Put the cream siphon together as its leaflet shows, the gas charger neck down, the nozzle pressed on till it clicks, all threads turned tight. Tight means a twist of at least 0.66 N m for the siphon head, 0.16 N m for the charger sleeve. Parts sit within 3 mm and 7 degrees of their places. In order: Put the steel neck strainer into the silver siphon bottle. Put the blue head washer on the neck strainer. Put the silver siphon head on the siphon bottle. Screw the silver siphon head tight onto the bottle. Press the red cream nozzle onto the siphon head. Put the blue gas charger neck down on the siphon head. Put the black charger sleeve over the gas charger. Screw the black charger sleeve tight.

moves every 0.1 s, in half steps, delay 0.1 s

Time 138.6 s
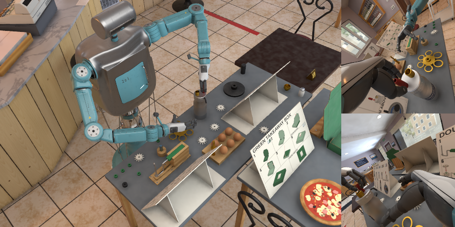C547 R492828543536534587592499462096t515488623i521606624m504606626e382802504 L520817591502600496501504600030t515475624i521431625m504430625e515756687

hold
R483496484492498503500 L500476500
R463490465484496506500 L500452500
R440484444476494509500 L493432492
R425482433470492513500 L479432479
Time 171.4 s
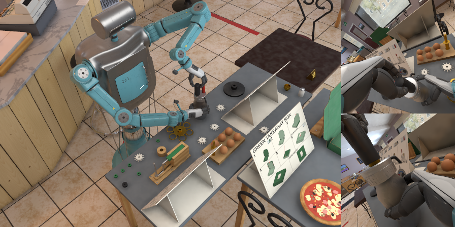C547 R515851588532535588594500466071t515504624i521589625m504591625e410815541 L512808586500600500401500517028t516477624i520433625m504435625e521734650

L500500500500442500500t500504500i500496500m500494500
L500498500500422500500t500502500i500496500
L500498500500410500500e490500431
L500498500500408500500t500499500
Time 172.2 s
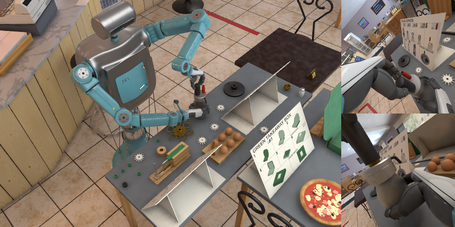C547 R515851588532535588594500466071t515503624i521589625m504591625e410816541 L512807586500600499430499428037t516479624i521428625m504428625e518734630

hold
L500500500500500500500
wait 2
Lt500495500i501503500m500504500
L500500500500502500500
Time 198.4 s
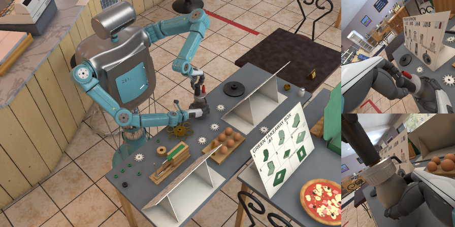C547 R515851588532535588594500466071t515503625i521589625m504591625e410816540 L511807586500600500433500425037t516479624i521427626m504427625e517732629

hold
hold
hold
L500500500500502500500t500494500i500507500m500505500
hold
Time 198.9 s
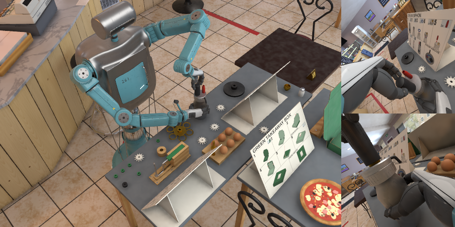C547 R515851588532535588594500466071t515503625i521589625m504591625e410816540 L512807586499600500437500422037t515479624i521427626m504428625e517733628

L500500500500504500500i500507500m500505500
Lt501500500i500504500m500506500
L500500500500504500500i500502500m500505500
L500500500500506500500i500502499m500506500
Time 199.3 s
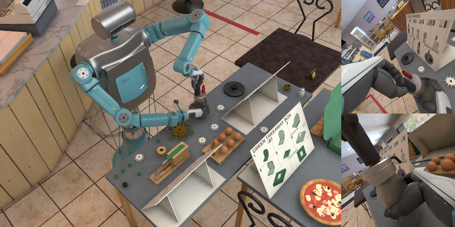C547 R515851588532535588594500466071t515503625i521589625m504591625e410816540 L512807586499600500435500424028t515476625i521433626m504435626e517733629

L501500498500512500500t500495499i500505499m500501499
L501500498500516500500t500489498i500509498m500502499
L500500500500528500500t500486497i500510497m500502498
L500500500500542500500
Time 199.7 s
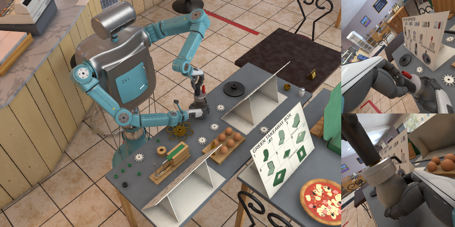C547 R515851588532535588594500466071t515503625i521589625m504591625e410816540 L512807586499600500428500430025t516475625i521434626m504436625e517732629

L500500500500564500500t500487497i499510497m500504498
L500500500500582500500m500504499e508490550
L499498502500590500500
L497498501500588500500t501485496i500511497
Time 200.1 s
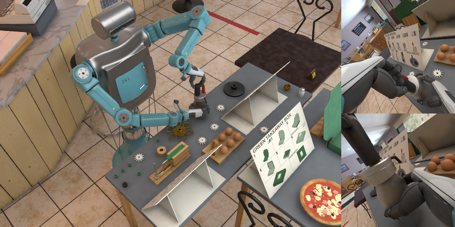C547 R515851588532535588594500466071t515503625i521589625m504591625e410816541 L512808586499600501404500472025t515475624i521435626m504436625e519731636

L498500499498574499500t501484496i500512497m500505498
L500500500498554499500t501483496i499513497e505506560
L500498500499530502500i499513496
hold
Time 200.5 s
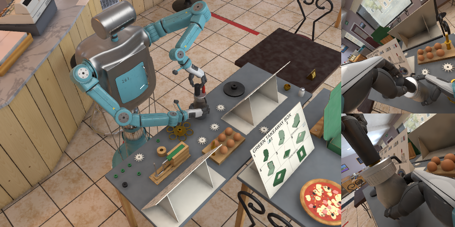C547 R515851588532535588594500466071t515503625i521589625m504591625e410816541 L512807586500600500402500519024t515474624i521435626m504436625e520733649

hold
hold
L499500502500498500500t500492498i499506498m500503499
L499500502500496500500t501500500i499500500m500500501
L500500500500492500500t500501500i500499500m500499500
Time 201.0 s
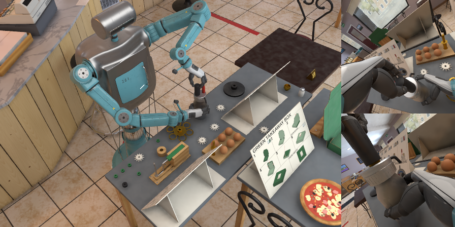C547 R515851588532535588594500466071t515503625i521589625m504591625e410816541 L512808586499600500402499521024t515474624i521435626m504436625e520733651

L500500500500486500500t500501500i500499500m500498500
L500500500500470500500t500502500i500498500m500498499
L497500501500452500500t500503500i500498500m500497500
L498500499500430500500t500505500i500493500m500493500e490490431
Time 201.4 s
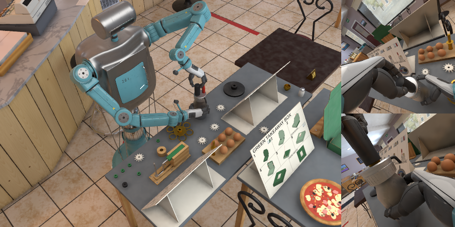C547 R515851588532535588594500466071t515503625i521589625m504591625e410816541 L512807586499600500400500509029t515477625i521432626m503434625e520732648

L500500500500416500500t500503500i500495499
L500500500501408498500t500501500
L500500500503410499500i500500499m501498500
L500500500500426500500t500499500i500501500
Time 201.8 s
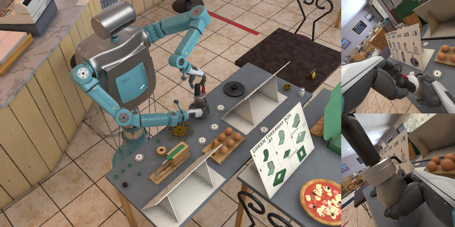C547 R515851588532535588594500466071t515503625i521589625m504591625e410816541 L512807586500600500411500455038t515480625i521427625m503428625e518732634

L500500500500446500500e494502475
L500500500500470500500
hold
hold
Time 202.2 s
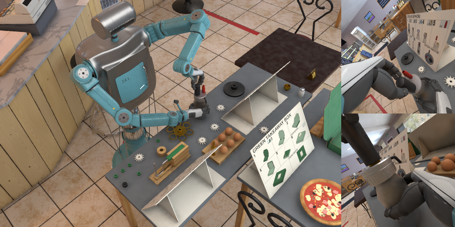C547 R515851588532535588594500466071t515503625i521589625m504591625e410816541 L512807586500600500436500424038t515479625i521427625m504427626e517733628

hold
hold
L500500500500502500500t500496500i500502500m500503500
Lt500494500i500504500m500505500
L500500500500504500500i500505500m500505500
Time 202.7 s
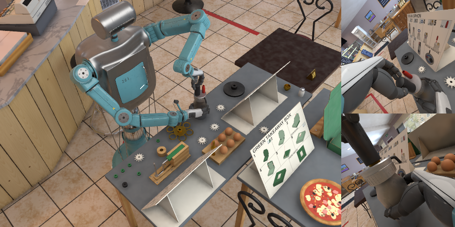C547 R515851588532535588594500466071t515503625i521589625m504591625e410816541 L512807586500600500436500423034t515478625i521428625m504428626e517733628

L500500500500504500500t500495500i500504500m500506500
L502500501500504500500t500500499i500504500m500505500
L502500501500506500500t500501500i499500500m500505500
L500500500500510500500t500497500i500501500m500501500
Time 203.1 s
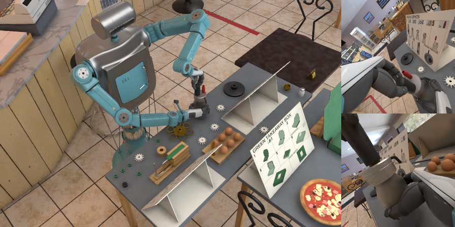C547 R515851588532535588594500466071t515503625i521589625m504591625e410816541 L512807586500600500434500425027t515476625i521433625m504434626e517733629

L500500500500516500500t500490498i500503499m500501499
L500500500500528500500t501485496i500507498m500502498
L500500500500542500500m500503498
L499500502500564500500t500488497i500507498m500504498
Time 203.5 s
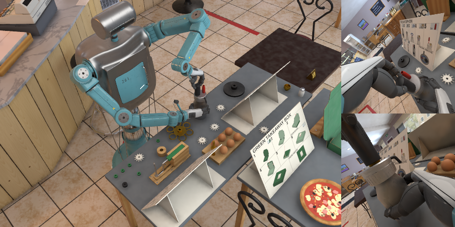C547 R516851588532535588594500466071t515503625i521589625m504591625e410816541 L512807586500600500423500436025t516473624i521433625m504434625e518732630

L500500500500582500500e508492550
L500500500500590500500t500488497i499508498m500505499
L499500502500590500500t500486497i499509498
L499500502500574500500t500484496i499510498
